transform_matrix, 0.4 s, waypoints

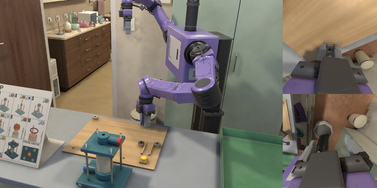R 360 -225 399, 0 0 -100, 0 -100 0, 94. L 327 234 22, 1 0 -100, 40 -92 0, 25. Base. Camera 552 1303 676, -17 -90 -41, -98 18 3
right matrix: 1.000 0.000 0.000 0.360 0.000 -1.000 0.000 -0.225 0.000 0.000 -1.000 0.399; gripper: 0.094
left matrix: 0.917 0.399 0.006 0.327 0.399 -0.917 0.003 0.234 0.007 0.000 -1.000 0.022; gripper: 0.025
base: 0.000 0.000 0.000

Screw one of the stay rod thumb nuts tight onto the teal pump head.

right matrix: 1.000 -0.001 0.000 0.360 -0.001 -1.000 0.000 -0.225 0.000 0.000 -1.000 0.399
left matrix: 0.894 0.448 0.007 0.335 0.448 -0.894 0.002 0.244 0.007 0.001 -1.000 0.082; gripper: 0.017
